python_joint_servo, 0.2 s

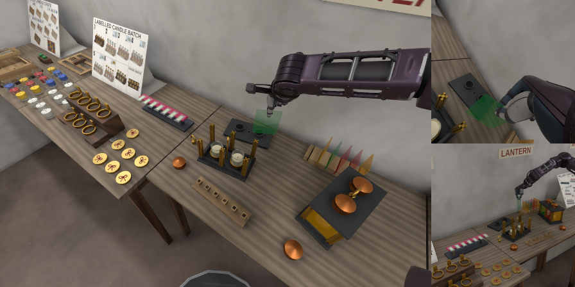R joints 112 36 -119 101 66 -62 84, 574 -127 219, 0 0 -100, 99 -16 0, 0, tips 13 34 104, 14 45 105, 6 38 54, -8 35 48, -18 35 44. Torso joints 674. Base. Head 4 50. Camera 128 3 591, 64 5 -76, 7 -100 0
arm.servo_j([1.958, 0.620, -2.078, 1.765, 1.159, -1.087, 1.458])
arm.gripper.move(0.000)
arm.move_thumb(0.013, 0.034, 0.104)
arm.move_index(0.014, 0.045, 0.105)
arm.move_middle(0.006, 0.038, 0.054)
arm.move_ring(-0.008, 0.035, 0.048)
arm.move_little(-0.018, 0.035, 0.044)
torso.move(0.674)
base.move(0.000, 0.000, 0.000)
head.move(0.069, 0.869)

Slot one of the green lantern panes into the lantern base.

arm.servo_j([1.964, 0.436, -2.095, 1.712, 1.212, -1.244, 1.770])
arm.move_thumb(0.014, 0.041, 0.102)
arm.move_index(0.016, 0.038, 0.102)
arm.move_little(-0.018, 0.034, 0.045)
